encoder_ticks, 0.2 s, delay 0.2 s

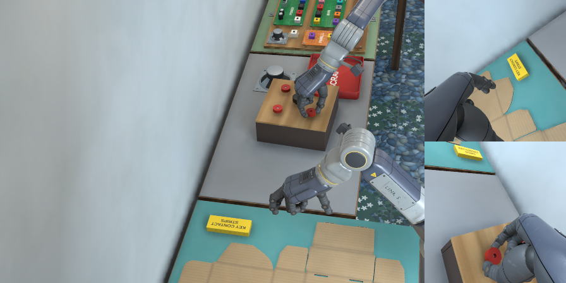R joints 38 93 -98 103 67 -53 43, 504 -59 98, 0 -1 -100, 85 53 -1, 10, tips 17 30 124, 15 65 125, 7 43 68, -10 40 60, -21 40 55. L joints 61 56 -44 102 47 -98 8, 501 358 163, 0 0 -100, -100 0 0, 96, tips 15 12 123, 23 -106 124, 6 -106 125, -10 -40 66, -21 -39 60. Torso joints 510. Base. Camera 424 1342 1288, 19 -71 -67, -98 -17 -10
2475,3109,937,3217,2810,1450,2532,10,17,30,124,15,65,125,7,43,68,-10,40,60,-21,40,55,2738,2689,1553,3205,2585,932,2138,96,15,12,123,23,-106,124,6,-106,125,-10,-40,66,-21,-39,60,510,0,0,2048

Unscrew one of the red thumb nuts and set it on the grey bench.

2500,3035,1003,3085,3149,1454,1852,0,16,43,120,17,53,121,7,43,64,-10,41,57,-21,41,52,2738,2689,1552,3204,2584,933,2138,96,15,12,123,23,-106,124,6,-106,125,-10,-40,67,-22,-39,60,510,0,0,2048
